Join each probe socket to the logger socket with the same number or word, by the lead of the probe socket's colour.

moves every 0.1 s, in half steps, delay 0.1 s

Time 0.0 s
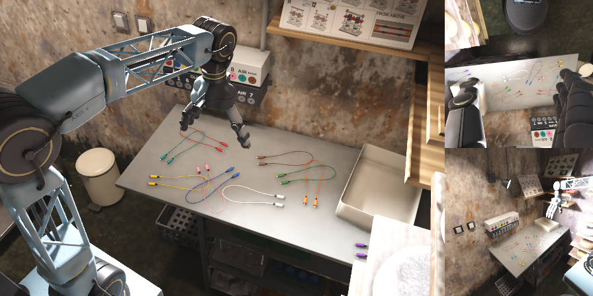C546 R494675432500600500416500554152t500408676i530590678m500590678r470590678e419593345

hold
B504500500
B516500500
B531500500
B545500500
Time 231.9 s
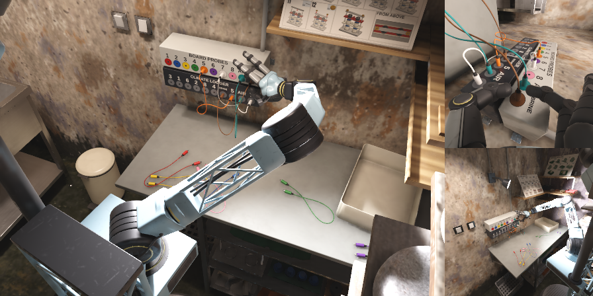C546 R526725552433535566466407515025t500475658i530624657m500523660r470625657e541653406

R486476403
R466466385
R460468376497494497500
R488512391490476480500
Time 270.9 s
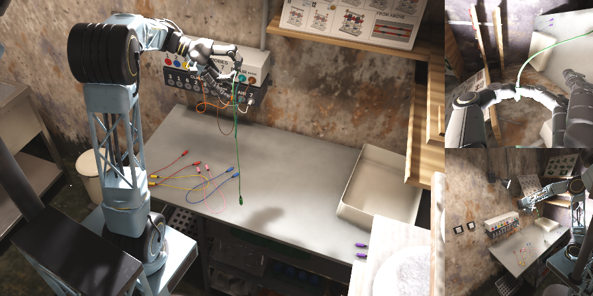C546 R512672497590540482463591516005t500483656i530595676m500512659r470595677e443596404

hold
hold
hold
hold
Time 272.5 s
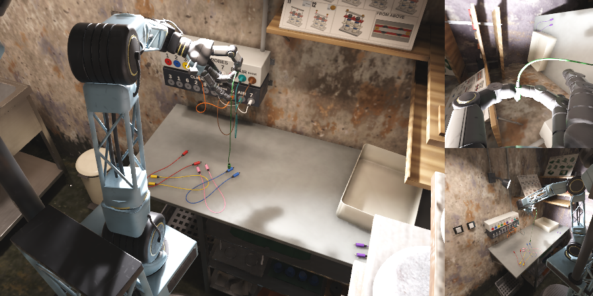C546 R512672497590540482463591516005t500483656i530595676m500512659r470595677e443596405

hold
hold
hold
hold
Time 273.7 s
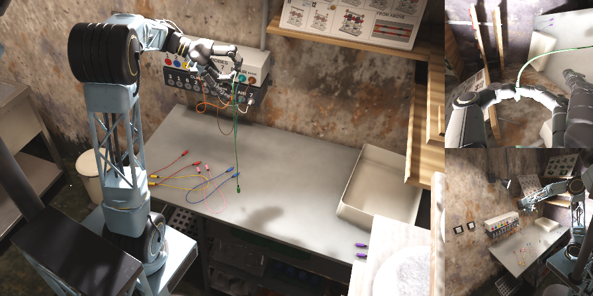C546 R512672497590540482463591516005t500483656i530595676m500512659r470595677e443596405

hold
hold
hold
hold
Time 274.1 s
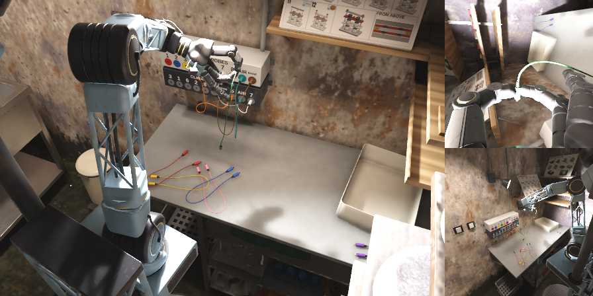C546 R512672497590540482463591516005t500483656i530595676m500512659r470595677e443596405

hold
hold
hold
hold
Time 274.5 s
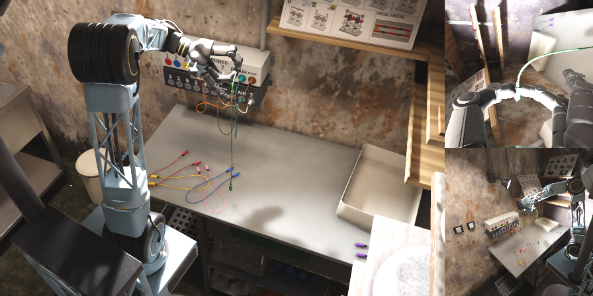C546 R512672497590540482463591516005t500483656i530595676m500512659r470595677e443596405

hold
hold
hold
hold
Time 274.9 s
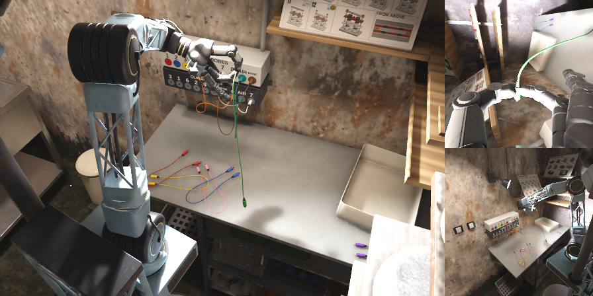C546 R512672497590540482463591516005t500483656i530595676m500512659r470595677e443596405

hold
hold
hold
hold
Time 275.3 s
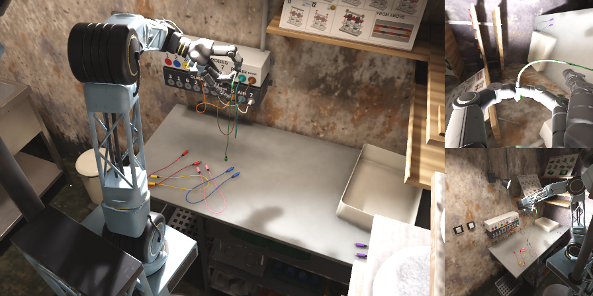C546 R512672497590540482463591516005t500483656i530595676m500512659r470595677e443596405

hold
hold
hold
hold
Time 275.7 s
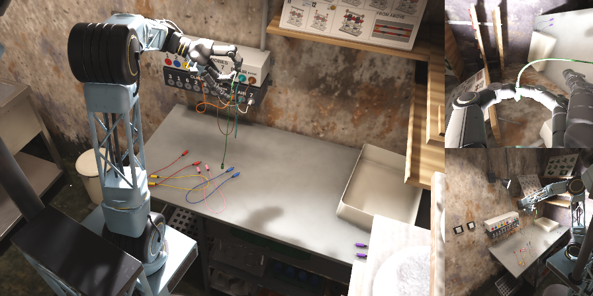C546 R512672497590540482463591516005t500483656i530595676m500512659r470595677e443596405

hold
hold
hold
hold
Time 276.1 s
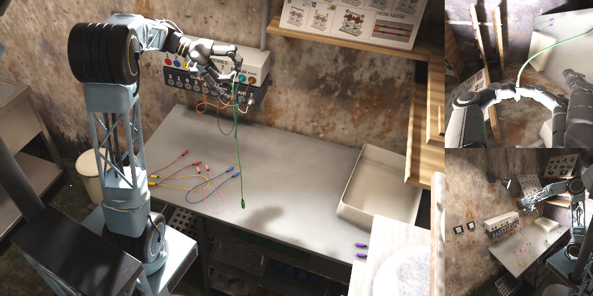C546 R512672497590540482463591516005t500483656i530595676m500512659r470595677e443596405

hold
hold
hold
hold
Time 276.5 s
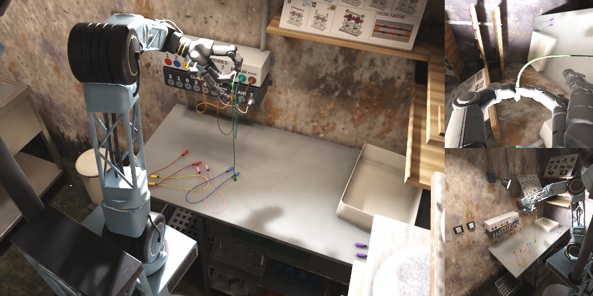C546 R512672497590540482463591516005t500483656i530595676m500512659r470595677e443596405

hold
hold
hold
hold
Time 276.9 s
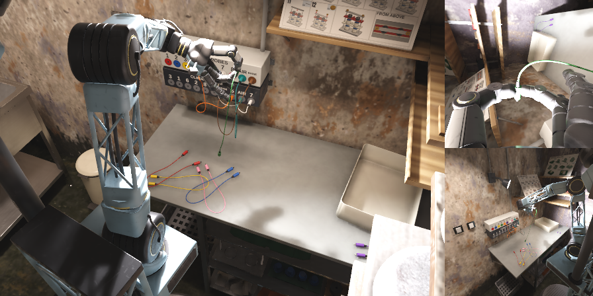C546 R512672497590540482463591516005t500483656i530595676m500512659r470595677e443596405

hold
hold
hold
R504500500
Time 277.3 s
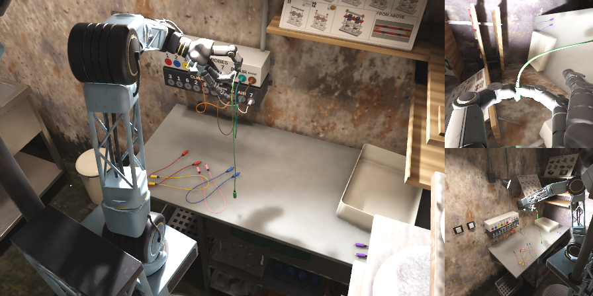C546 R512672497590540482463591516005t500483656i530595676m500512659r470595677e443596405

R520500503
R540500508
R551500510
R551504510
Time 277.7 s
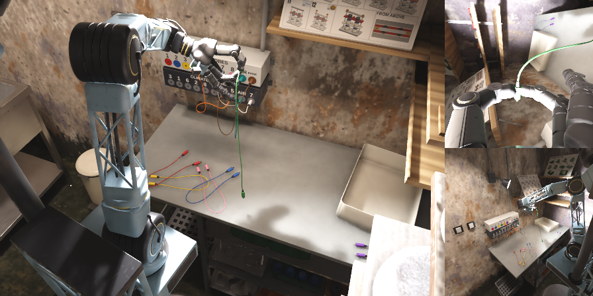C546 R516672498590540482463591516005t500483656i530595676m500512659r470595677e444597406

R551504510
R549506511
R551512510
R551516510
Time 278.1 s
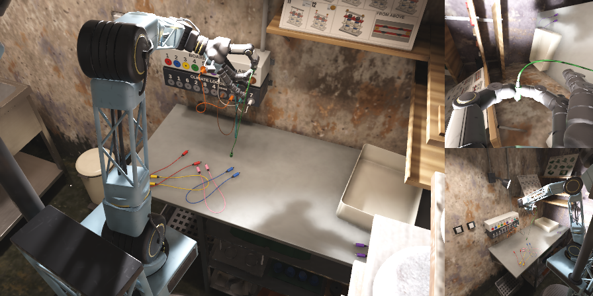C546 R527673501590540482463591516005t500483656i530595676m500512659r470595677e446598409

R551520510
R549524511
R550532508
R551538510
